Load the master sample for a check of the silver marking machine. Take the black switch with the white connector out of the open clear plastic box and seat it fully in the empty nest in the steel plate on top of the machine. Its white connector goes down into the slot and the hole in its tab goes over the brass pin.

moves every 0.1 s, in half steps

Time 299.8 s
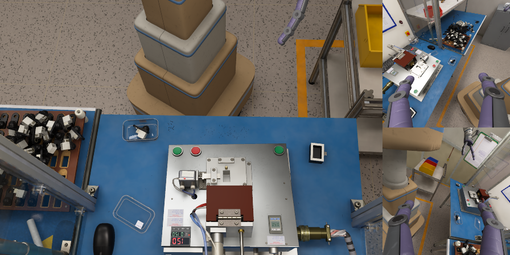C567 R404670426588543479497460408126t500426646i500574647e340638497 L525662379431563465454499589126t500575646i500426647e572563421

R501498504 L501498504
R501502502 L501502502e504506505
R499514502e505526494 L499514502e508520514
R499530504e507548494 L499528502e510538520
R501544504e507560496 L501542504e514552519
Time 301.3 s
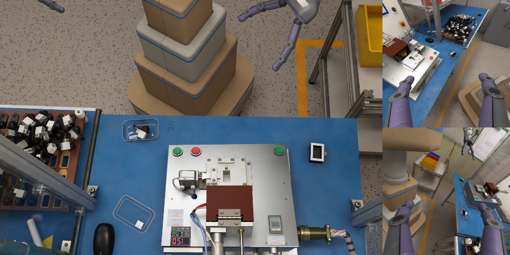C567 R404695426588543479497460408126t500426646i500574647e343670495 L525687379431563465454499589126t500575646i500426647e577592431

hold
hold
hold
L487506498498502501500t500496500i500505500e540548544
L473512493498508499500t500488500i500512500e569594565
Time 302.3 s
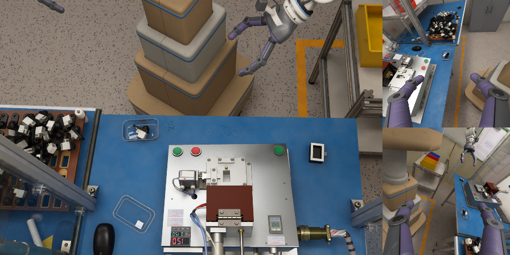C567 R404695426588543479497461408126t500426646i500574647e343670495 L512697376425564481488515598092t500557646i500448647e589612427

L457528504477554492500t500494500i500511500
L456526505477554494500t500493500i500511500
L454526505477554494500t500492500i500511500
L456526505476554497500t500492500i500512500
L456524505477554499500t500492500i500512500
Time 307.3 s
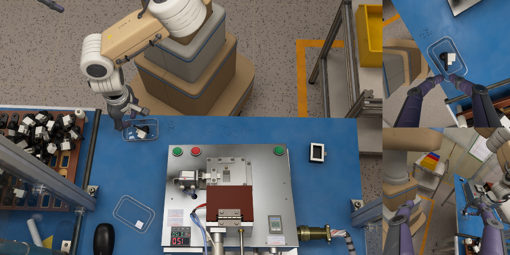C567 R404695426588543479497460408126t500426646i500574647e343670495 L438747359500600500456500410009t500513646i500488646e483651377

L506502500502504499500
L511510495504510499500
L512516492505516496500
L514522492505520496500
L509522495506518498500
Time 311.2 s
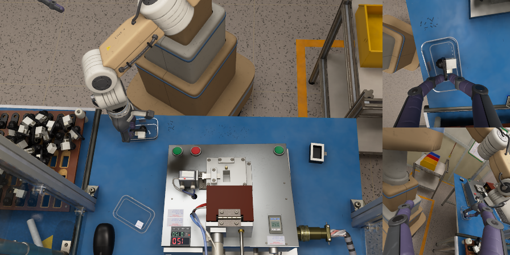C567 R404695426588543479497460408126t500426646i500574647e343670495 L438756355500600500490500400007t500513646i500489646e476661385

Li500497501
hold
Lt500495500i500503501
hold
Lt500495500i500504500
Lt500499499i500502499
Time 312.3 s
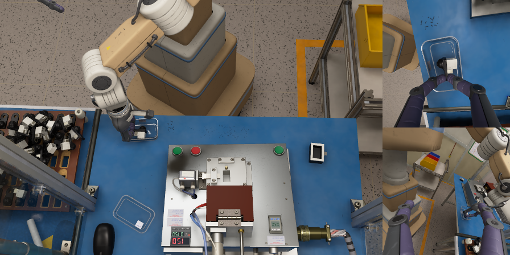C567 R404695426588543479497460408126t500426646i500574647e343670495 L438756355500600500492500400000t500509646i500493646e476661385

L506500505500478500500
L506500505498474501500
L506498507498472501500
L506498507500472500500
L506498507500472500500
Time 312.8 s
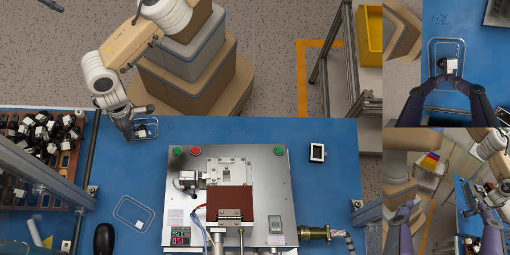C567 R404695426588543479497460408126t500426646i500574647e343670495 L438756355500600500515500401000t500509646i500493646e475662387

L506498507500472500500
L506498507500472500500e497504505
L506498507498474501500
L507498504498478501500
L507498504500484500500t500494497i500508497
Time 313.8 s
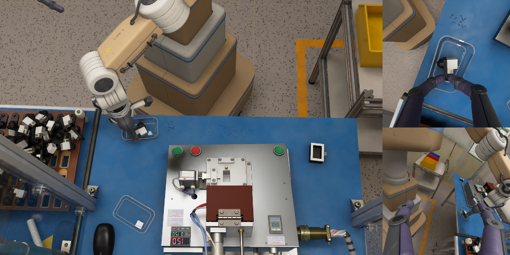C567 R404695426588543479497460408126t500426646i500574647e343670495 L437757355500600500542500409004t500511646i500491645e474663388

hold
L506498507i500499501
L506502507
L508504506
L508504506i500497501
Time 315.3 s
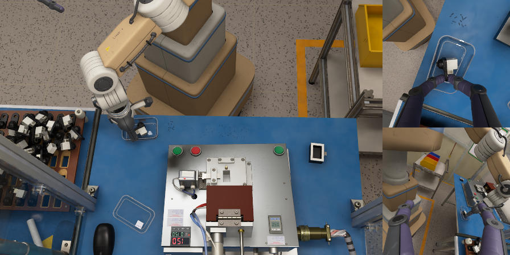C567 R404695426588543479497460408126t500426646i500574647e343670495 L437757355500600500542500409001t500510645i500492645e473664389

Lt500493497i500509496
Lt500493497
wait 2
Lt500490495i500513494
Lt500489495i500514493
L508490506i500515493e507494489
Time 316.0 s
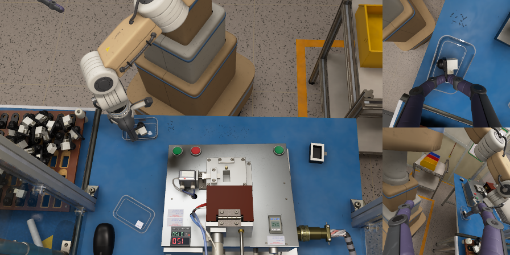C567 R404695426588543479497460408126t500426646i500574647e343670495 L437758355500600500542500409000t500509645i500493645e473664389

L508478506e518484476
L507462504e527472463
L507452504e527468465
L507454504e518472476
L505462503
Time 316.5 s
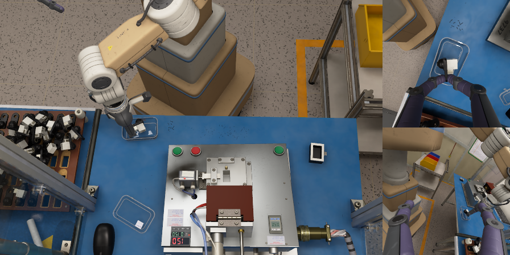C567 R404695426588543479497460408126t500426646i500574647e343670495 L438749355500600499542499409000t500509645i500493645e480657381

L506478505
hold
hold
hold
hold
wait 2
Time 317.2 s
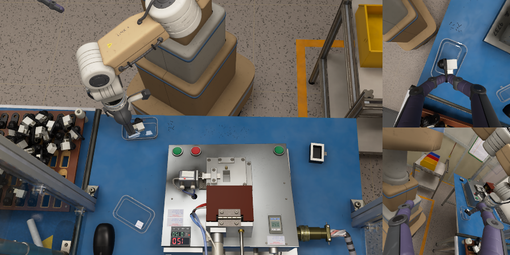C567 R404695426588543479497460408126t500426646i500574647e343670495 L438747355500600500542500409000t500509645i500493645e481656380

L509492503500504508500
L516486504499506517500
L528482504496508528500
L541482505495512539500
L551486504492514550500
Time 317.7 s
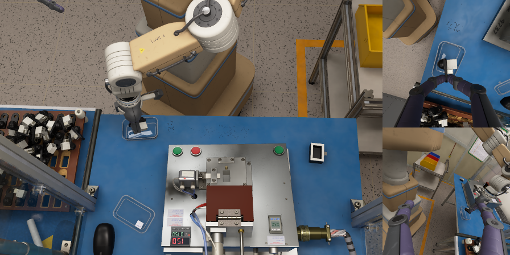C567 R404695426588543479497460408126t500426646i500574647e343670495 L442744355481598497535504407000t500509645i500493645e504657369

L560490505491516555500
L567494507490516557500
L567498507488516558500
L567502507486514558500
L568508505484512557500
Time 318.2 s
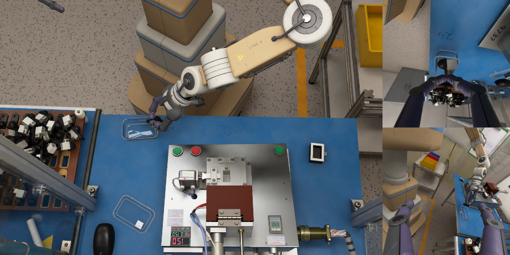C567 R404695426588543479497460408126t500426646i500574647e343670495 L457743357436577494519508402000t500509645i500493645e550663373

L568514503481510556500
L570520504482510551500
L564528504484508538500
L551534504488504524500
L529532506
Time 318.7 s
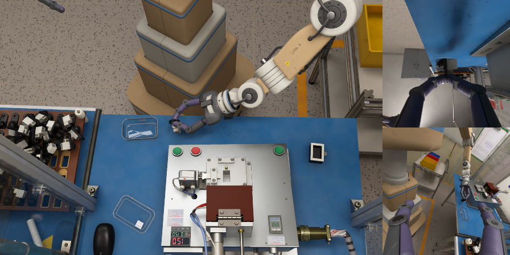C567 R405695426588543479497460408126t500426646i500574647e343670495 L472749357412547491510501401000t500509645i500493645e563670384

L514526504497500505500
L503520503
L503516503
L503510503
L507508504
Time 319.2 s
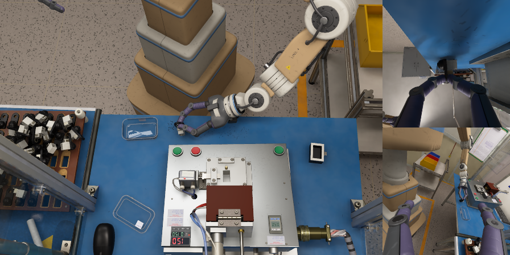C567 R404695426588543479497460408126t500426646i500574647e343670495 L474753357411545491510500401000t500509645i500493645e562674386

R501498502 L512510505
L514510504
L510510505
hold
hold
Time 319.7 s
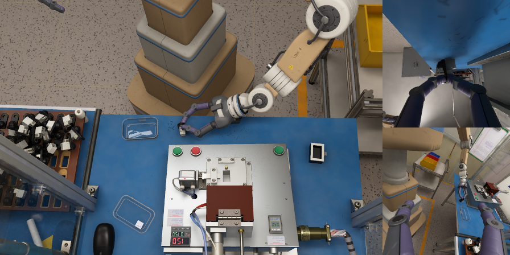C567 R404695426588543479497460408126t500426646i500574647e343670495 L476754357411544490510499401000t500509645i500493645e562674386

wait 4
L502504508
L502502508t500492497i500512495
Lt500497499i500504499
L500502506t500501500i500499500
Lt500503500i500497500
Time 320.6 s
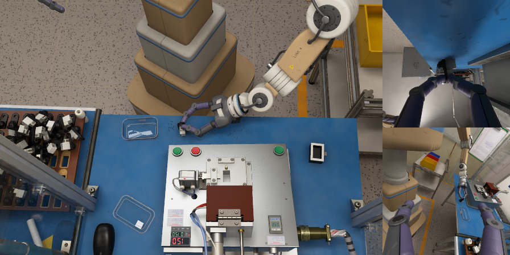C567 R404695426588543479497460408126t500426646i500574647e343670495 L477754357411545491510499401001t500510645i500492645e563674386

Lt500505500i500495500
Lt500507500i500492500
Lt500508501i500493501
Lt500507501i500495501
L501496502
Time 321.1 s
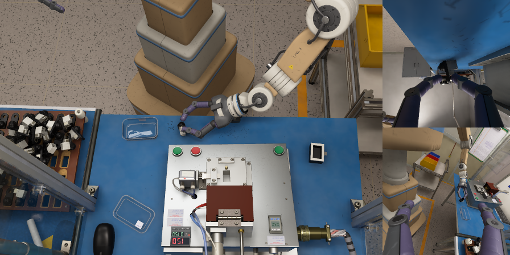C567 R404695426588543479497460408126t500426646i500574647e343670495 L477754358411545491510500401018t500519646i500484646e563674386

L502482499t500503501
L502468499502498499500t500507501i500494501
L501462502505492494500t500504500
L498466507507484489500t500501499i500495500
L495476512514470483500t500498500
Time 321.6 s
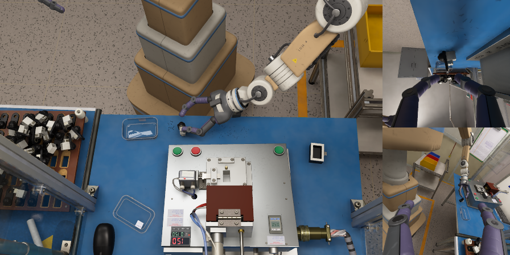C567 R405695426588543479497461408126t500426646i500574647e343670495 L477748358414549487516502401030t500525646i500478647e567668386

L494480516519458480500e512474497
L493484519521450479500t500499500
L492490521519446480500
L490494524517442480500
L490498524515440481500
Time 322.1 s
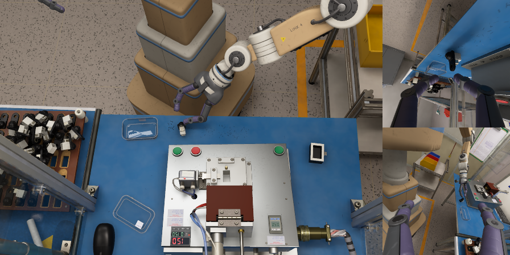C567 R404695426588543479497461408126t500426646i500574647e343670495 L475746362436568463559512421029t500523646i500477646e567666385

L491498519511440482500
L491500519510438485500
L491504519506436486500
L489506520502436487500
L489508520499438490500
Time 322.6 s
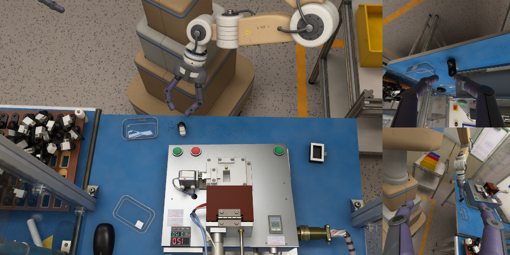C567 R404695426588543479497461408126t500426646i500574647e343670495 L474747366473578443594507466029t500523646i500477646e552681384

L491512517495440491500
L491514513491444492500
L494514508492454494500
L496516501494472495500
L499516496497486497500
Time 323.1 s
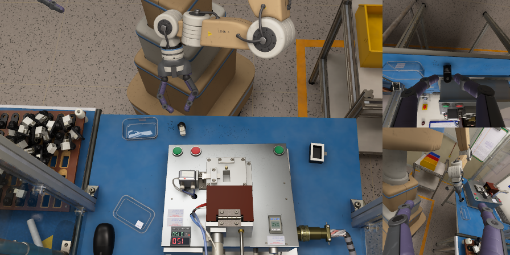C567 R404695426588543479497460408126t500426646i500574647e343670495 L472751368504575434600501508029t500523646i500477646e532690385

L501510498
L504502499500498500500
hold
hold
hold
L501498502
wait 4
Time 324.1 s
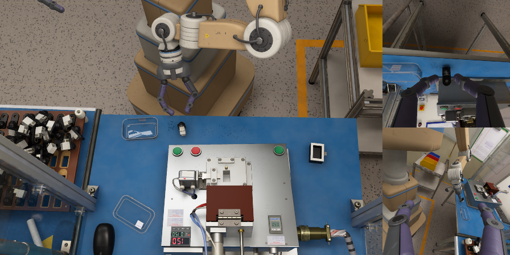C567 R404695426588543479497460408126t500426646i500574647e343670495 L472752368506575434599501511029t500523646i500477646e531691385

L498498499
hold
L498500501
hold
hold
L502498499
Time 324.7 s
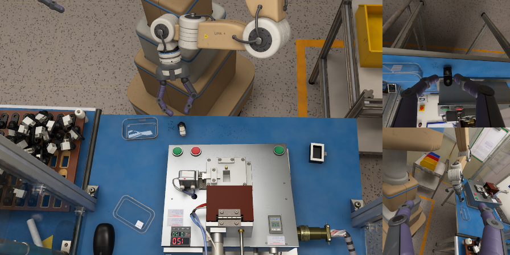C567 R404695426588543479497460408126t500426646i500574647e343670495 L472753367506575434599501511029t500523646i500477646e530691386

L503510491500498500500
L505522482498496499500
L504526480
L505522482498498501500
L506518486
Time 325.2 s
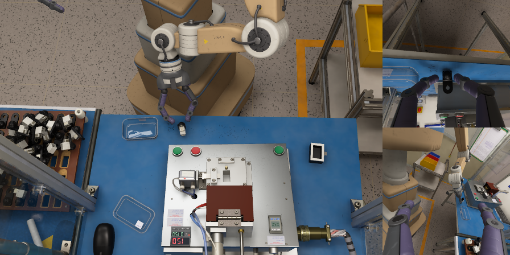C567 R404695426588543479497460408126t500426646i500574647e343670495 L472758363508574433599500513029t500523646i500477646e530693387

L505512488500500500500
L502506493
hold
hold
Lt500495500i500504500
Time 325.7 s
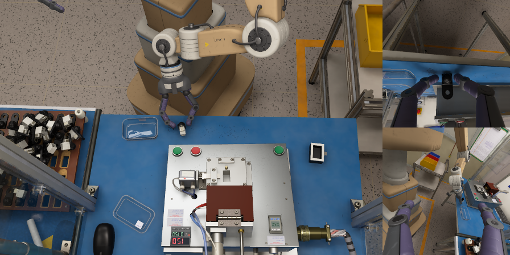C567 R404695426588543479497460408126t500426646i500574647e343670495 L473760361508574433599500513029t500523646i500477646e530693387

hold
Lt500495500i500504500
Lt500495500i500504500
Lt500495500i500504500
Lt500495500i500504500
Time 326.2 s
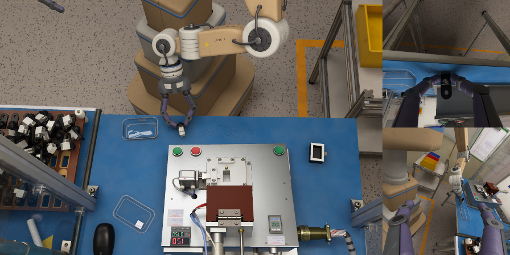C567 R404695426588543479497460408126t500426646i500574647e343670495 L473760361508574433599500513016t500515646i500482647e530693387

Lt500498499i500503499
Lt500494497i500510496
Lt500490495i500516493
Lt500489495i500517493
Lt500488495i500517493
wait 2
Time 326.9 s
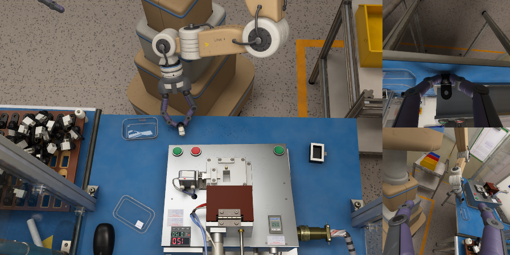C567 R404695426588543479497460408126t500426646i500574647e343670495 L473760361508574433599500513013t500514645i500484646e530693387

L501482502
L502466501499496502500
L504452499498490509500
L505446496497482518500
L508440493495474526500
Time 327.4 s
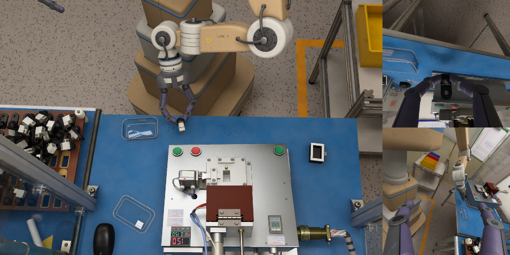C567 R404695426588543479497460408126t500426646i500574647e343670495 L473750360508574433597509522013t500514645i500484646e532691385

L513438488493466531500t500488495i500518493
L516440483492462536500
L518446482492460538500t500486494i500520491
L519452480491460540500i500521491
L518456478492460542500
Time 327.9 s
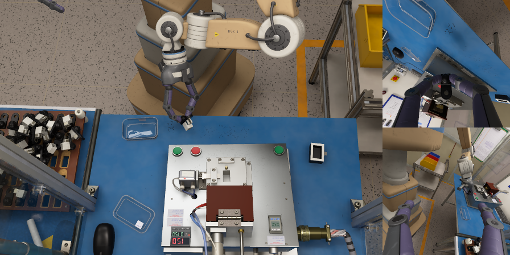C567 R404695426588543479497460408126t500426646i500574647e343670495 L477736355506572431575542551012t500514645i500484646e537684381

L520458477492460542500t500485493i500522490
L520462477494460542500
L522464475494460542500
L522466475492458544500
L522470475492460544500
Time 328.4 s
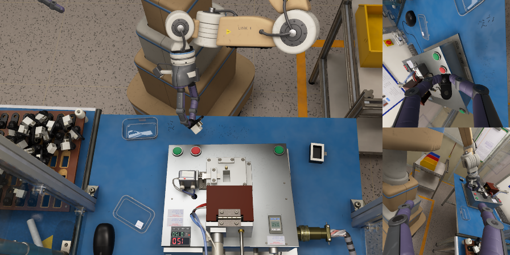C567 R404695426588543479497460408126t500426646i500574647e343670495 L482727348505570429530567568012t500513645i500485646e544678379

L522472475494460543500
L524472474494460543500
L524474474494460543500
L523476472492460544500e518484499
L523476472492462544500e516486499
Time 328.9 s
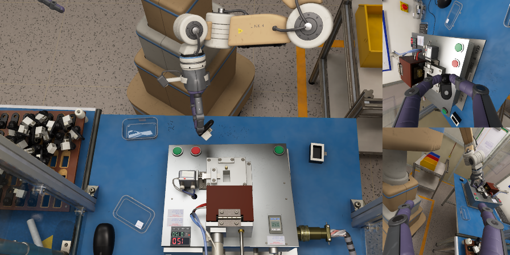C567 R404695426588543479497460408126t500426646i500574647e343670495 L488720340503568427476572565012t500513645i500485646e551674379

L523478472493462546500e518492505
L524480474495462545500e515500508
L525480472495462545500e511502509
L523482470495462545500
L522484468495462545500
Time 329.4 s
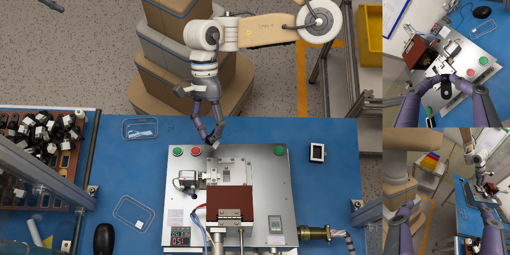C567 R404695426588543479497460408126t500426646i500574647e343670495 L494716332501566425429553546012t500513645i500485646e555673381

L524486468495462545500
L524486468495464547500e495550531
L521488467495464547500e483576549
L521492465495464545500e460602570
L520494461494466543500e426622595
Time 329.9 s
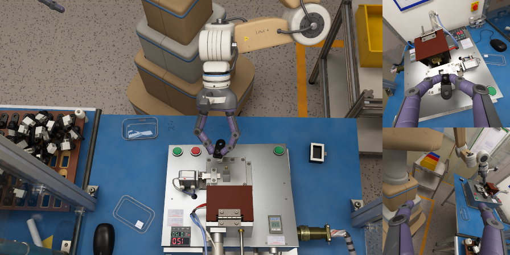C567 R404695426588543479497460408126t500426646i500574647e343670495 L499713322498563423403516516012t500513645i500484646e552689391

L525500464496470537500e390620608
L526510469497476526500e375590598
L520518475498486513500e392552574
L511518480e426526547
L503512489e461510522
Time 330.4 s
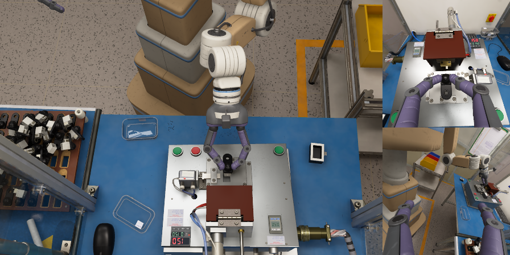C567 R404695426588543479497460408126t500426646i500574647e343670495 L505717315499563422400500502012t500513645i500485646e526709413

L499502496
hold
L499496502498500501500
hold
hold
hold
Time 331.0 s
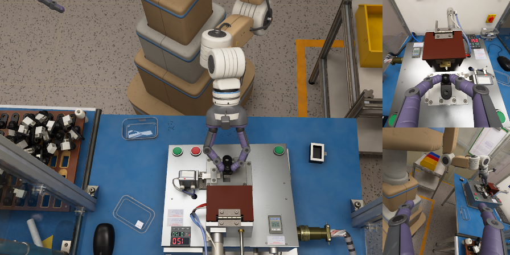C567 R404695426588543479497460408126t500426646i500574647e343670495 L504717315499562421400500502012t500513645i500485646e525710414

L500498500
L498502499
L498506499
L498506499
L499506498
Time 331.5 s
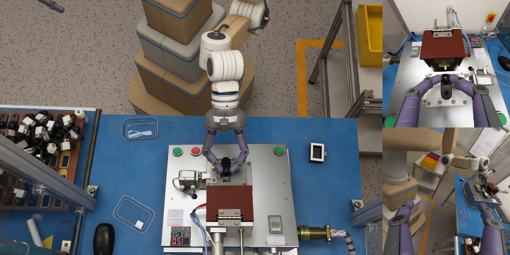C567 R404695426588543479497460408126t500426646i500574647e343670495 L503719314499562421400500502012t500513645i500485646e523710415

L499506498
L502508499
L502508499
L502508499
L501496502
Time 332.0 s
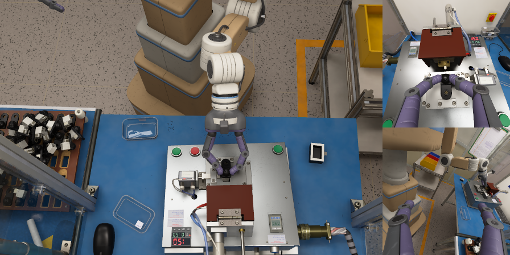C567 R404695426588543479497460408126t500426646i500574647e343670495 L503720314498561421400500502012t500513645i500484646e521710417

L501496502
hold
hold
hold
hold
hold
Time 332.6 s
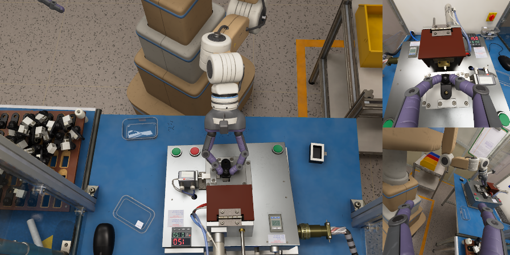C567 R404695426588543479497460408126t500426646i500574647e343670495 L503720313499562421400500502012t500513645i500484646e521710416

L501498504
hold
hold
L502498501
hold
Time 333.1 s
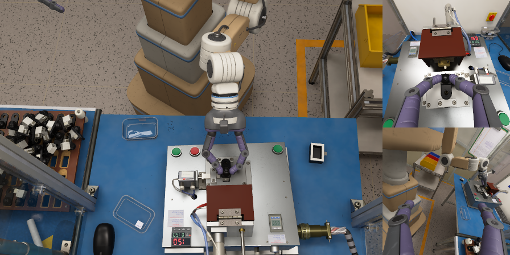C567 R404695426588543479497460408126t500426646i500574647e343670495 L503720314499562421400500502012t500513645i500484646e521710417

L501496504502496501500
L501498504502494501500
L502500501
L502502499
L502504499
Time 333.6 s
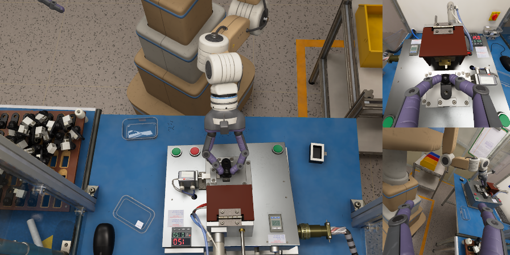C567 R404695426588543479497460408126t500426646i500574647e343670495 L504721314500563422400499499012t500513645i500484646e522710415

L499506498
L501506498
L501506498
L502506499
L501506502
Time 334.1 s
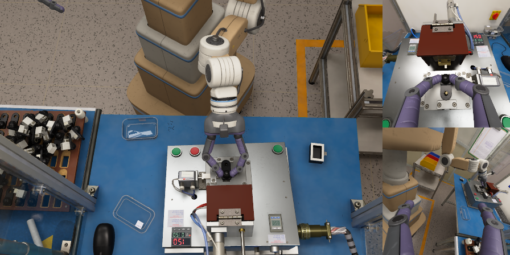C567 R404695426588543479497460408126t500426646i500574647e343670495 L504723313500562422400499499012t500513645i500484646e520710416

hold
L502496501
hold
hold
hold
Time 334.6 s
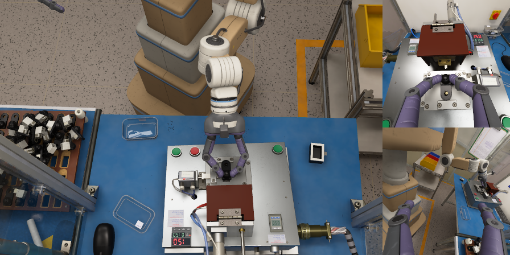C567 R404695426588543479497460408126t500426646i500574647e343670495 L504722313500563422400500499012t500513645i500484646e520710416

L501498502
hold
hold
hold
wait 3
L501498502496500501500
